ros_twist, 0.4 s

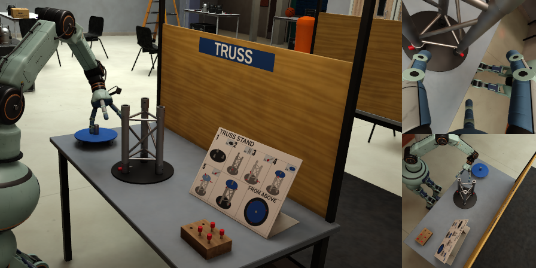R 443 96 916, -17 -62 -76, -98 13 11, 142, tips 0 -83 146, 71 41 147, -72 41 147. Base. Camera -548 -1309 1484, 70 63 -33, 68 -73 6

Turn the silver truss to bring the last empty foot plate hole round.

twist: {linear: {x: 0.060, y: -0.025, z: 0.258}, angular: {x: 0.58, y: -0.38, z: -0.45}}
gripper: {position: 0.142}
thumb: {thumb_x: 0.000, thumb_y: 0.000, thumb_z: 0.000}
index: {index_x: 0.000, index_y: 0.000, index_z: 0.000}
middle: {middle_x: 0.000, middle_y: 0.000, middle_z: 0.000}
cmd_vel: {linear: {x: 0.000, y: 0.000}, angular: {z: 0.000}}
